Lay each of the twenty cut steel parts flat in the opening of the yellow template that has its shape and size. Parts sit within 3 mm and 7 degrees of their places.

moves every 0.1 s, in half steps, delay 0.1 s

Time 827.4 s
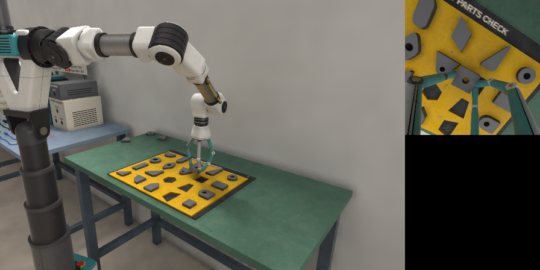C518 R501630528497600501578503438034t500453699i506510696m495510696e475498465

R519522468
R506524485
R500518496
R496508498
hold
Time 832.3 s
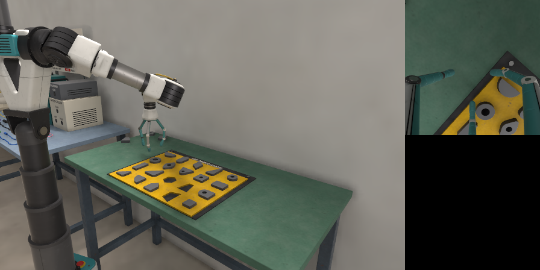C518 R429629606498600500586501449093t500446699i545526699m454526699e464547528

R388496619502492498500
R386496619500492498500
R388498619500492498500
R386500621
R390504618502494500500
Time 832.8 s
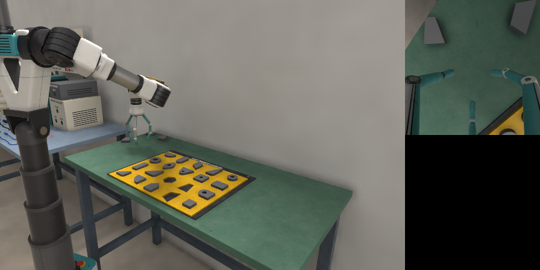C518 R404629634500600499589500454093t500446699i545526699m454526699e445550555

R395510610502494500500
R408514596502494500500
R429516572
R451514549504496498500
R473510525
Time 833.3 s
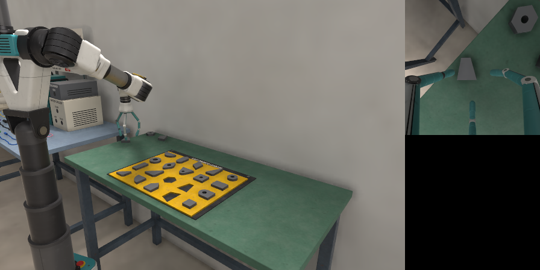C518 R387631652500600499590500457093t500446699i545526699m454526699e424548572

hold
R496500502502500500500
hold
hold
hold
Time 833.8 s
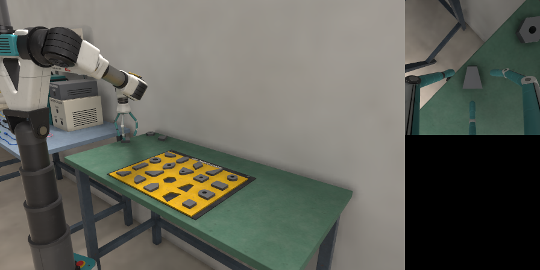C518 R385633654500600500591500458093t500446699i545526699m454526699e422547573

R498518498t500506500i495497500m505497500
R498536498500498500500t500511500i490494500m510494500
R498536498t500512500i489494500m511494500
Rt500512500i490494500m510494500
Rt500512500i490494500m510494500
Rt500512500i490494500m510494500
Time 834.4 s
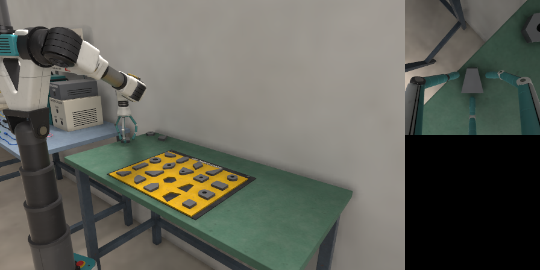C518 R385638654500600500591500459063t500462699i533519699m467519699e420549573

Rt500512500i490494500m510494500
Rt500504499i495497499m505497499
Rt500515495i482489494m519489494
R498496498t500527490i468481486m534481486
R498482498t500535487i458476480m543475480
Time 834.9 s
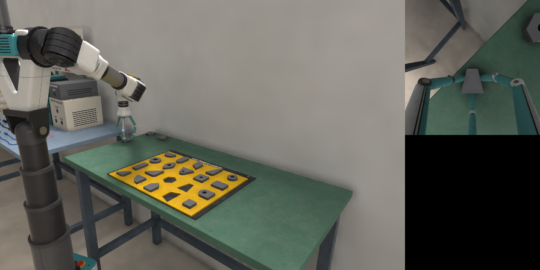C518 R385638654500600500591500459039t500474698i522513698m477513699e420549573

R498468496t500534487i458475479m542475479
R505456487500502500500i458474479
R515452472500504500500
R532454446500508500500
R550462422500512500500e586514435
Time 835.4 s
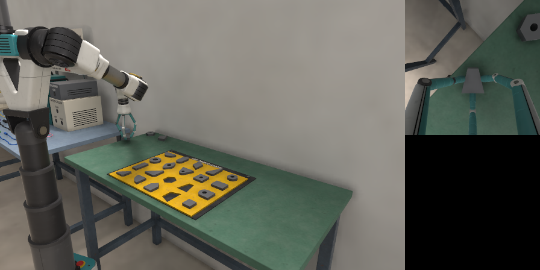C518 R387631651500600500590500457037t500476697i522514698m479513698e427548570

R567476394500516500500e601520413
R579486377500520500500
R586492366498520500500
R588494362498520500500
R588496360498520500500
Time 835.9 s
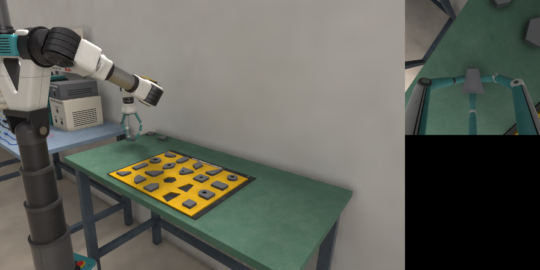C518 R402629629500600501585501447037t500476697i521514698m479513698e449551549

R588496362498522500500i458472479m542475479
R588496362498522500500
R588496364498520500500
R588496362498520500500
R588494362498520500500
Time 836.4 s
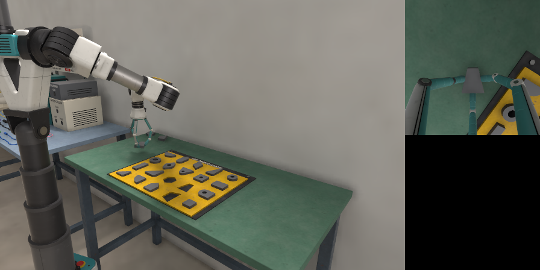C518 R421629601500600501576501435037t500476697i522513698m479513698e467546521

R588494362498522500500
R588496362498520500500
R588496364498520498500
R588494364500520498500t500532489m541474479
R588494362500522500500
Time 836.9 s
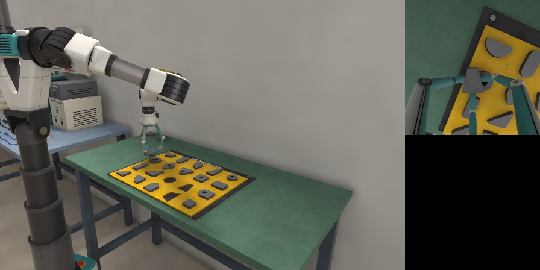C518 R441629573500600500565500424037t500476697i522513698m479513698e476531492

R588494362498522500500
R588494362498520500500
R588494364498520500500
R590494364500520500500
R590494364500522500500t500532489i459473479m541475479
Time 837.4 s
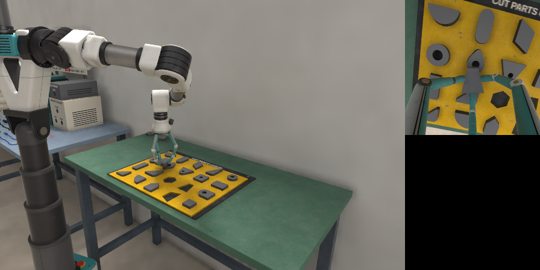C518 R459629545500600500553500415037t500476698i522513698m479512698e477506470

R590494362500522500500
R588494364500522498500
R583498374500520498500
R572502388500516498500
R555510414500512498500
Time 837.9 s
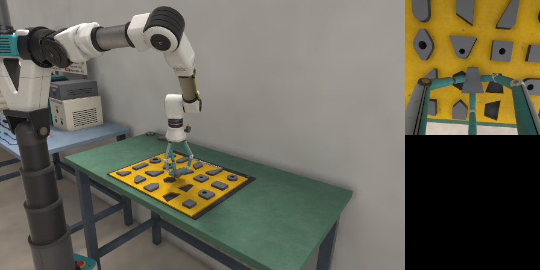C518 R480629515499600500539500408037t500476698i522513698m479512698e472485461

R538516440500508498500
R518522466
R506524485i459472479
R498518496500502500500
hold
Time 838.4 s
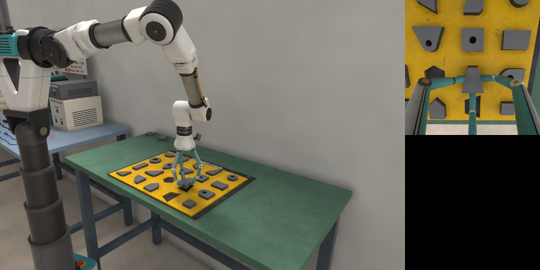C518 R485634508500600500536500407037t500476698i522513698m479512698e472485461

hold
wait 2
R496496500
R496500500
R494504501
R494508501
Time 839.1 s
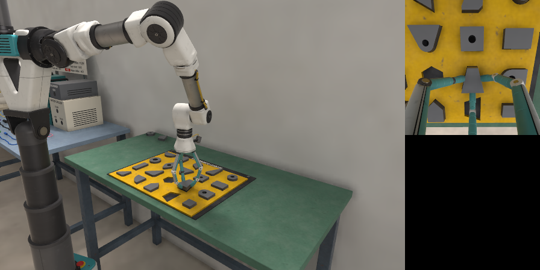C518 R485635508500600500535500406037t500476698i522513698m479512698e472486461

R496508500
R496510500
R496510500
hold
R496496500
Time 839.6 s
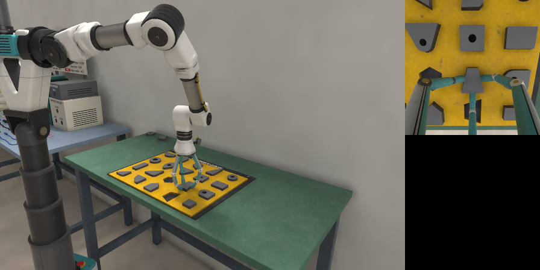C518 R485637508500600500535500406036t500475698i522513698m479512698e473488462

hold
Ri459471478
hold
hold
hold
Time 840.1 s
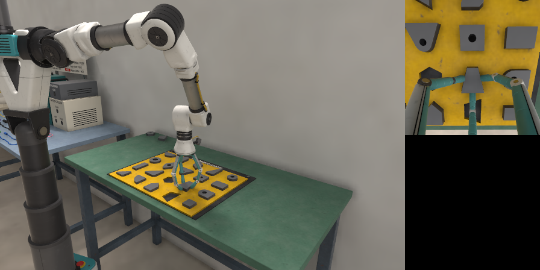C518 R485637508500600500535500406037t500475698i522512698m479512698e473488462

Rt500520494i474482489m526484489
R496494500t500503499i495497499m505497499
R496488500t500499500i501500500m499500500
R496474500t500499500i501501500m499501500
R496440500t500499500i501501500m499501500
R496414500t500498500i501501500m498501500
R496424500t500492501i507504501m492505501
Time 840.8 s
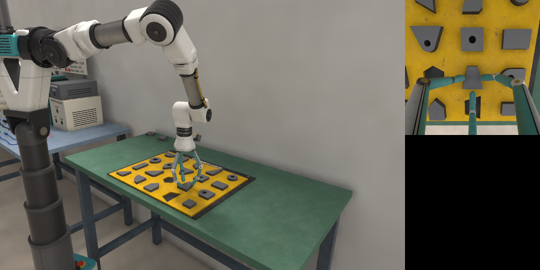C518 R485627508500600500535500406043t500471698i525514699m476514699e471481460

Rt500489501i510506501m489506501
Rt500491501
Rm495503500
Rt500498500m498501500
R496496498
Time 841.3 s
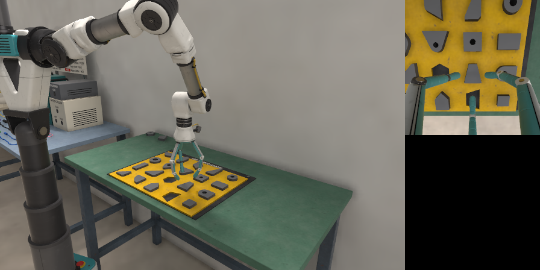C518 R485624508500600500535500406066t500461699i534519700m466520699e469477459

Rt500499500 B500500504
B502499516
B504497531
B505495546
B506495558
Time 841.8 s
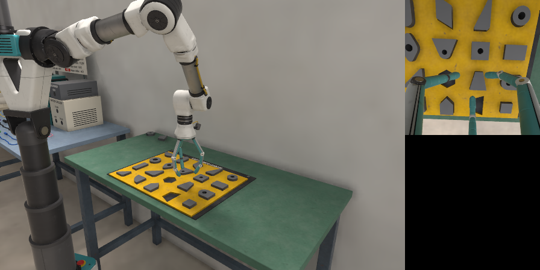C518 R485623522500600500543500410066t500460699i534520700m466520699e475477472

B507494565
B507494567
B507495564
B506496557
B505496546
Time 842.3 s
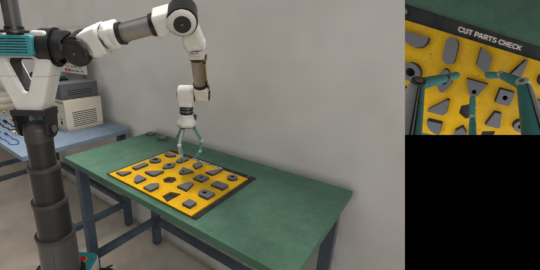C518 R481624563500600500565500424066t500460699i534520700m466520699e483477509

B504497531
B502499515
hold
hold
hold
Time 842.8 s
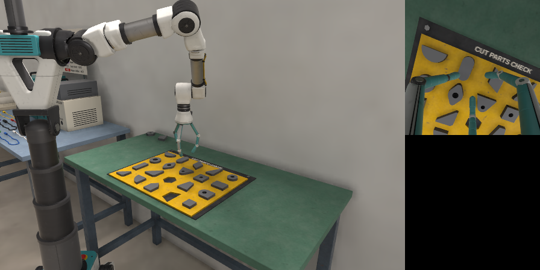C518 R479624569500600500568500427066t500460699i534520700m466520699e484477518

hold
R493502511500508500500t500498500i502501500m498501500
R487504526500520502500t500493500i507504500m493504500
R474508555500540502500t500488500i511507500m489506500
R463510584500560504500t500489500i510506500m490506500
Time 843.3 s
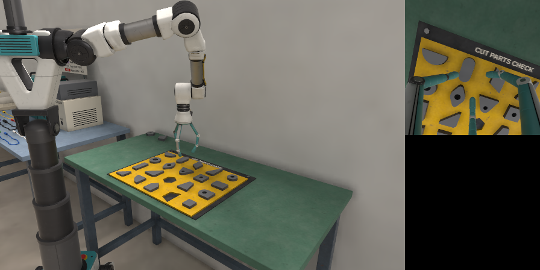C518 R477625574499600500557501418086t500450699i543525700m457525699e484480520

R451512610500580504500m494503500
R443512629500592504500
R438512639502600502500
R437512644502604502500
R437510644502606502500
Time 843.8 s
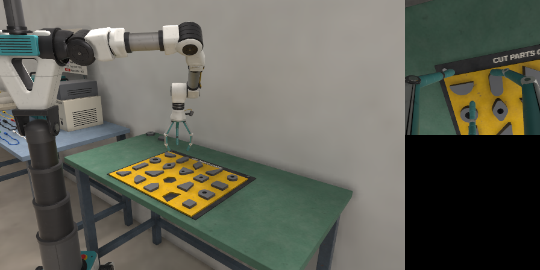C518 R466628602497600502494502400094t500446699i546527700m454527699e487500529

R437510644502606502500
R435508644504606500500
R435508644504606500500
R435506644504606500500e451608602
R435506644504606500500e441598607
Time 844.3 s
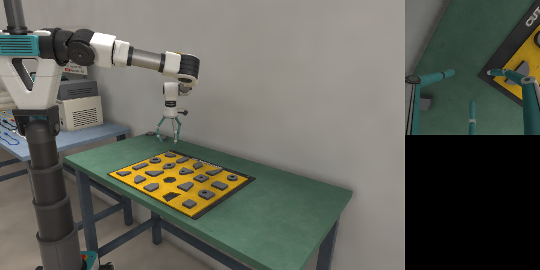C518 R454630629498600505432502427094t500446699i546527700m454527699e481527545

R435506644504606498500e430586614
R435506642504604498500
R438504631504598496500
R444504617504586496500
R457502587504566496500
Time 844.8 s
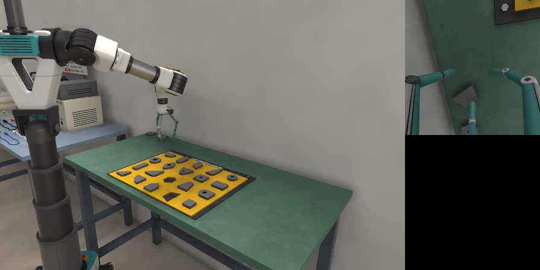C518 R442632658503600506401504489094t500446699i546527700m454527699e465542569

R470500560504546498500
R483498530504526498500
hold
R496496502502504500500
hold
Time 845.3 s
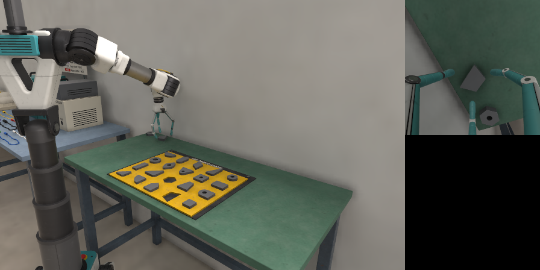C518 R438632666506600507401505510094t500446699i546527700m454527699e459544576

hold
hold
R498518498500504500500t500506500i495497500m505497500
R498534498500508500500t500512500i490494500m510495500
R498534498t500512500i490494500m511494500
Rt500512500i490494500m510494500
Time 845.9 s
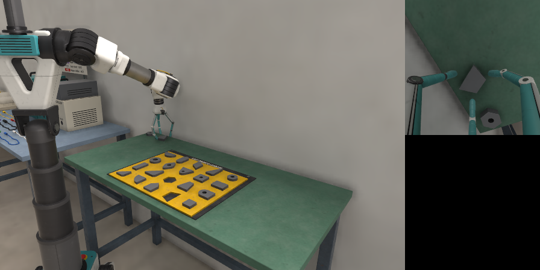C518 R438637666505600506401505513073t500457699i538522700m462522699e457546576

Rt500512500i490494500m510494500
Rt500512500i490494500m510494500
Rt500511500i489494500m510494500
Rt500501500i495498499m504498499
Rt500505498i486493496m513493496
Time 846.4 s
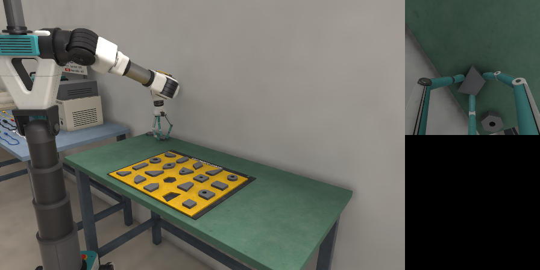C518 R438638666506600506401505514049t500472699i529515700m471515700e457546576

R498494498t500514494i474486491m525487491
R498482498t500520493i469483489m531484489
R497466494i469484489
R500452484t500518495
R503448468t500517495m531485489
R506450439500502500500
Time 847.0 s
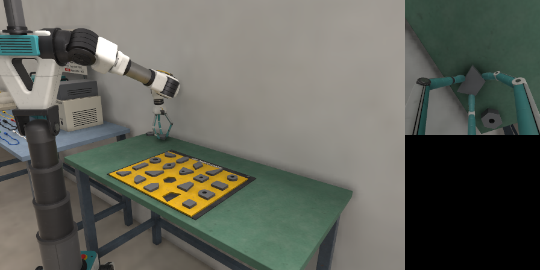C518 R439632664506600507401505514046t500474697i528515699m472514699e460544574

R513460410500504500500
R517472377500506500500
R521484357500508500500
R520490347
R519494343498506500500
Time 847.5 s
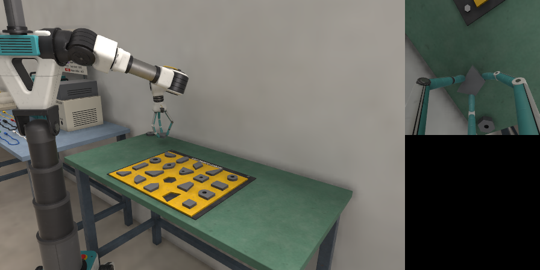C518 R443628641507600507402505518046t500474697i528515699m472514699e474536556

R519494343498506502500i468485489m531486489
R519494341498508502500
R521494341498508502500
R521496341498508500500
R521496341498506500500
